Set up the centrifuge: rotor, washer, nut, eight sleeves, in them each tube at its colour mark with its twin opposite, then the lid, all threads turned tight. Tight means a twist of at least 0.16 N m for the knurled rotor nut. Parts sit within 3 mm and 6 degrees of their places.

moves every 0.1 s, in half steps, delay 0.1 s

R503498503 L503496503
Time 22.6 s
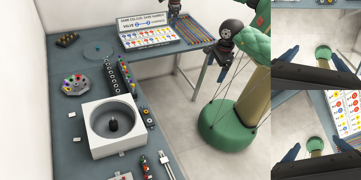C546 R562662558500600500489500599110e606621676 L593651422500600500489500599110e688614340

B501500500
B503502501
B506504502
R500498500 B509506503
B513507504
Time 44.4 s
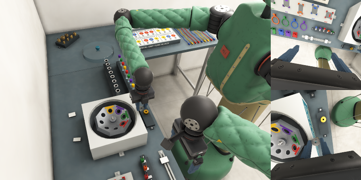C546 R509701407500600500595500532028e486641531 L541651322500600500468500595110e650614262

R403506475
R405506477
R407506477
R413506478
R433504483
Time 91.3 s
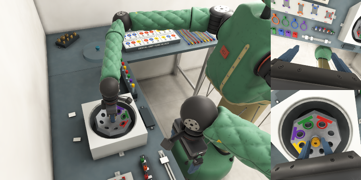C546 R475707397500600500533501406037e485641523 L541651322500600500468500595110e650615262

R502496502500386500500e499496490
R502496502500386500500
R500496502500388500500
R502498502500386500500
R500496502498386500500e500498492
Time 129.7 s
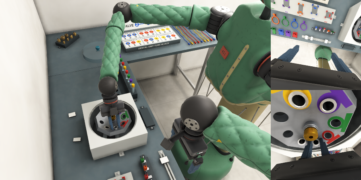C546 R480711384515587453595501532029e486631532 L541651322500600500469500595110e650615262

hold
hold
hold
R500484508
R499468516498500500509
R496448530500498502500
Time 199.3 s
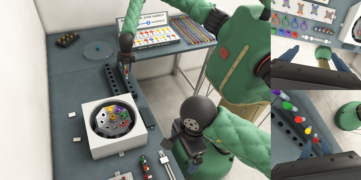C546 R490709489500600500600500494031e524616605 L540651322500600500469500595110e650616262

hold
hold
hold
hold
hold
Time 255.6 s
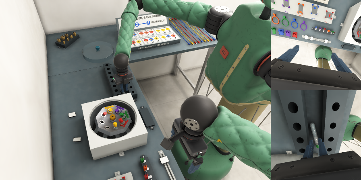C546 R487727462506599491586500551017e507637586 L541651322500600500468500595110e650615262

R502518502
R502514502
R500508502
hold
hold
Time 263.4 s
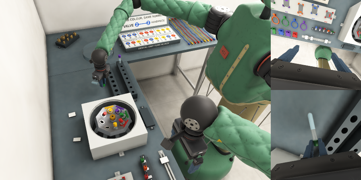C546 R454719468502600498549501587017e503632580 L541651322500600500469500595110e651615262

R530450492482500467500
R534454492480500465500
R540460492480500465500
R546466492480500465500
R552472491480500467500e500516500
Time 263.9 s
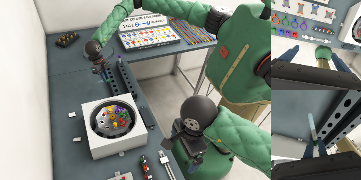C546 R462708465532593482549500587017e506633584 L541651322500600500469500595110e651615262

R556474493480500467500
R558476491480500467500
R560476491480498465500
R560478491482498465500
R560478491480500465500
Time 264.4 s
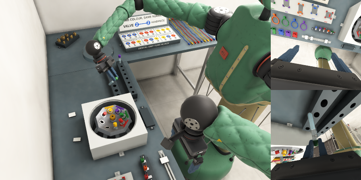C546 R477702463558575467549500587017e508638588 L541651322500600500468500595110e650616262

R560476491480500465500
R560476491480500465500e504530500
R560474491480500465500e504526500
R558476491480500467500
R556480493482500467500
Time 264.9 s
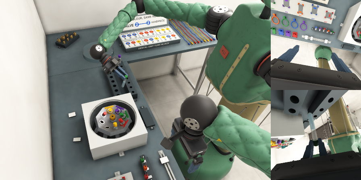C546 R492696460577547457549500587017e511644591 L541651323500600500469500595110e651615262

R548484494484500471500
R536500496487500479500
R522514499491500486500
R510522499
R504522500
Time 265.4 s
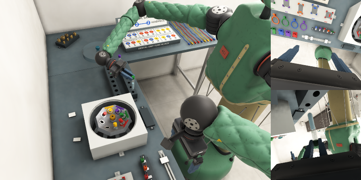C546 R501696458584526453549500587017e514652593 L541651323500600500468500595110e651615262

hold
hold
hold
R504504504
R504512504
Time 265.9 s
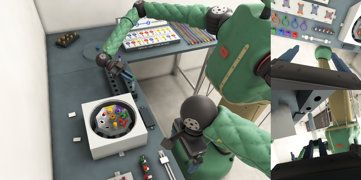C546 R501699458584526453549500587017e514654593 L541651323500600500469500595110e651615262

R504516502e491506486
R502516500e489504485
R502518500
R502524502
R502530502
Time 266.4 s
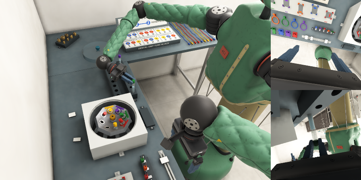C546 R501704458584526453549500587017e513655592 L541651322500600500469500595110e650615262

R502532502
R502528502
R502522502500500500516
hold
R500502502
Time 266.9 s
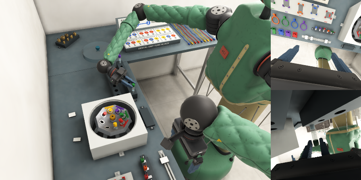C546 R501711458584526453549500587033e513658591 L541651322500600500469500595110e651615262

hold
hold
hold
hold
R502498500502500506500
R502498500507500512500
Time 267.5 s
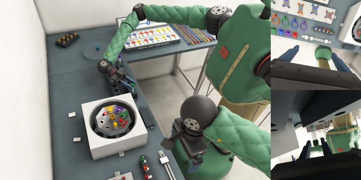C546 R501711458584526453549500587033e513658591 L541651322500600500468500595110e651615262

R502496502511500519500
R502498502515500525500e490466497
R502498502518500531500
R500496500518500533500
R500498502518500533500
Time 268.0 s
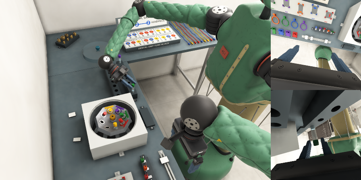C546 R501711458576549457549500587033e512651592 L541651322500600500468500595110e651615262

R500498502516500529500
R500496502515500527500
R500496502515500527500
R500496502515500527500
R500498502515500527500
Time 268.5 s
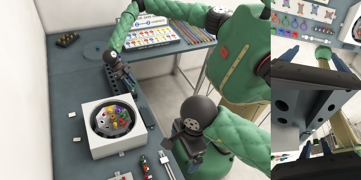C546 R501711458560572466549500587033e512643592 L541651322500600500469500595110e650615262

R500498502513500525500
R500496502513500525500
R502498502515500527500
R500496502515500527500e485470483
R500498502515500527500
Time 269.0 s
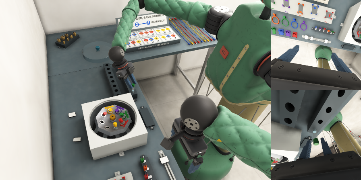C546 R501711458539590478549500587033e510635591 L541651322500600500468500595110e650615262

R502496502516500529500
R502498502518500531500
R502496504518500531500
R502494504518500531500
R500494502518500531500
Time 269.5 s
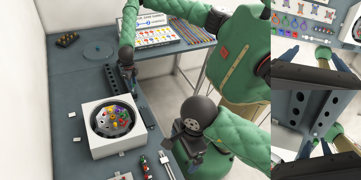C546 R501711459516598491549500587033e507630587 L541651322500600500469500595110e650615262

R500494502513500525500
R502498502509500516500
R500498502
R500498504502500502500
hold
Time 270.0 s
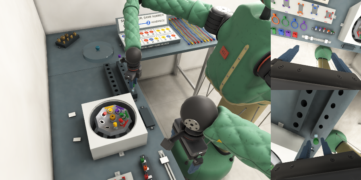C546 R500711459500600500549500587033e504627582 L541651322500600500469500595110e650615262

hold
R502496502500500500481
hold
hold
hold
hold
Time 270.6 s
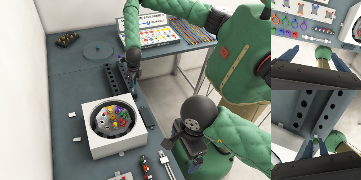C546 R500710459500600500549500587017e504627582 L541651322500600500468500595110e650615262

hold
R502496502
R502486502
R502468502e498482494
R502442502
R502418502
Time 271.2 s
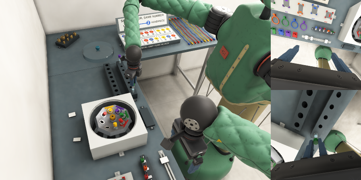C546 R500706459500600500549500587017e504625582 L541651322500600500469500595110e650615262

R502404502498500500500
R500400502498502502500e508458506
R502412500496508504500
R502428496494512506500
R502446492492514508500
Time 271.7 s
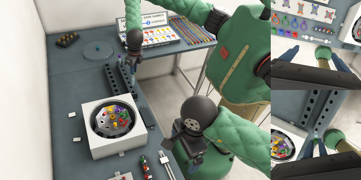C546 R501682458497600497553504585017e508614585 L541651322500600500469500595110e650616262

R497460486492516508500
R486470463491520511500
R477482437489524515500e469484448
R467494412487528517500
R461500398485530519500
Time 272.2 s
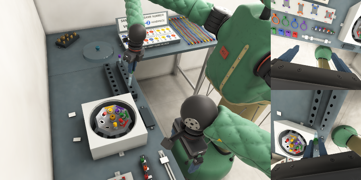C546 R497675448487599491565515574017e505610580 L541651323500600500468500595110e650615262

R456504392485530519500
R458504394483530519500
R456504394483530519500e458504394
R456504394483532519500e462502388
R456502394485530519500
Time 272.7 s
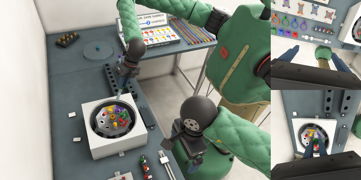C546 R485677419468594485579535550017e494610556 L541651322500600500468500595110e650615262

R459506398485528519500
R464518418487524515500
R471534441491518511500
R481540473494508506500
R489536491
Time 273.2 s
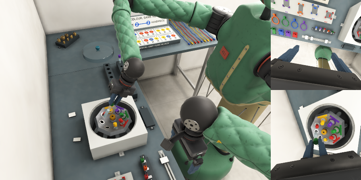C546 R476683398454587484582549529017e487613532 L541651322500600500468500595110e650615262

R496520502
hold
hold
hold
R496506500
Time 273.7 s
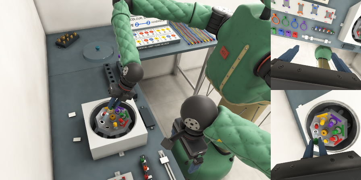C546 R475687397453587483582550528017e487616530 L541651322500600500468500595110e650615262

R490518501498500500500e497512490
R482532499
R478540495
R472554493
R465562490500500502500
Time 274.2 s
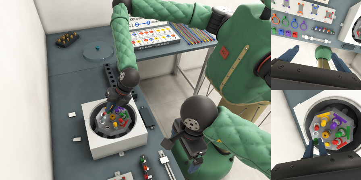C546 R470694396453587483582550528017e486619529 L541651322500600500468500595110e650615262

R472552491
R482538495
R490518499500500500500
R496508502500500500510
R500500502500500500505
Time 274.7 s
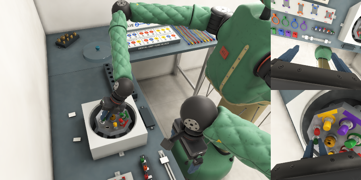C546 R464705394453586483582550528017e485626526 L541651322500600500469500595110e650615262

hold
hold
hold
hold
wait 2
R508484506
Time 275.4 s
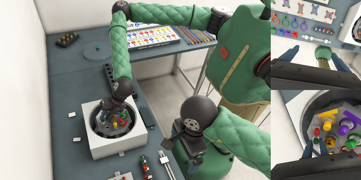C546 R464706393453586483582550528022e485627526 L541651322500600500468500595110e650615262

R514468509500500500509
R519452517e502472504
R520448531502498498500e505468518
R515460561504496496500
R511486590506494492500
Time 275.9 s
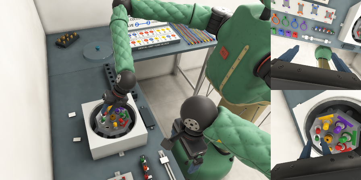C546 R468697398453587484582549530031e486621529 L541651322500600500469500595110e650615262

R506496608505492490500
R506500614505492490500
R508502614505492490500e527500597
R510502612505492490500e533494594
R510500612505492490500
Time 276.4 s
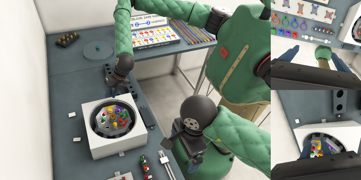C546 R470696426462591485583541538031e492620555 L541651323500600500469500595110e650615262

R508502610507492490500
R506496612507492490500
R508502614507492488500e547504588
R508502612505492490500e550502584
R508500610505492490500
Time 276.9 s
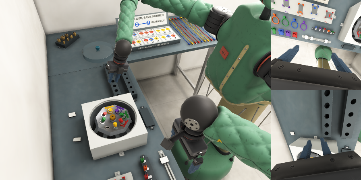C546 R471697455472595488584530546031e505620582 L541651322500600500468500595110e650615262

R508500612505492490500
R506498610505492490500
R508500612507492490500e560506569
R508500612507492490500
R508500612507492490500
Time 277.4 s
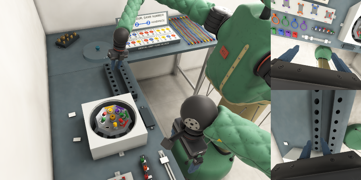C546 R473698484482598491582520554031e522622605 L541651323500600500469500595110e651615262

R508500612505492490500
R508498612505492490500
R508498612507492490500
R508500612507492490500e560510543
R508502608507492490500e556508537
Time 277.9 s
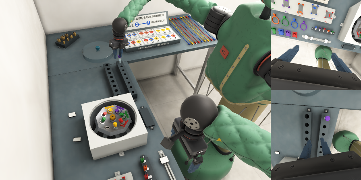C546 R475698513491600495579510560031e542626622 L541651323500600500469500595110e650615262

R507514590506492492500
R507528564506492492500
R506538532506494492500
R503542510504496494500
R502540500
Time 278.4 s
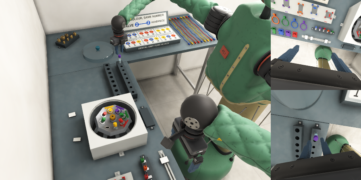C546 R476705530500600499575501566031e553629629 L541651323500600500468500595110e650615262

R504530500
R504514500
hold
hold
hold
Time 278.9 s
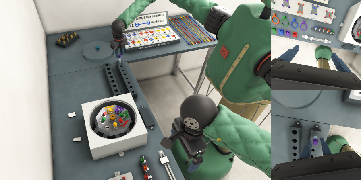C546 R476711530500600499575500566031e552630629 L541651323500600500469500595110e650615262

hold
hold
R502496498
R502496496
hold
hold
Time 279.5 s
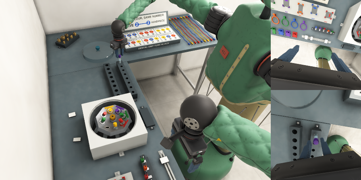C546 R476711529500600500575500566031e551630629 L541651323500600500468500595110e650615262

hold
R502498500502500500483
hold
hold
hold
R504496500
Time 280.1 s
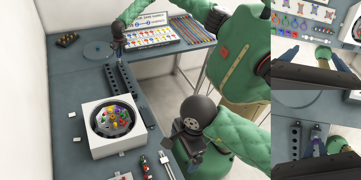C546 R476711529500600500575499566017e551630628 L541651323500600500469500595110e650615262

hold
R502488500
R502476500
R502452500
R502426500
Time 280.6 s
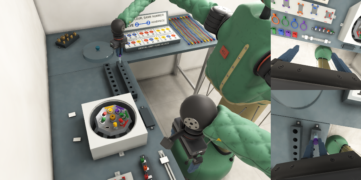C546 R476706530500600500575500566017e552630629 L541651323500600500469500595110e650615262

R504408496
R503400488498498502500e492478492
R502416462496496502500
R500440426494494504500
R503466398492492506500
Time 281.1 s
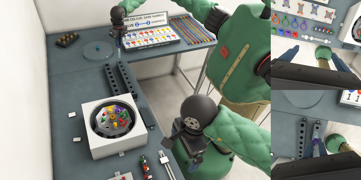C546 R476686524499600498574502567017e552626629 L541651323500600500468500595110e650615262

R502476382490490509500
R504482382488490509500e425474442
R504482382488490509500e425470438
R504480386488492509500e429472438
R504482382488492509500
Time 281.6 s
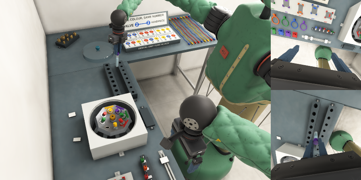C546 R476681491492599489567514573017e531618613 L541651323500600500469500595110e650615262

R502482382488490509500
R502482380488490507500
R502482382488490507500e430482418
R502482384488490509500e436482421
R502484386487490511500e440486417
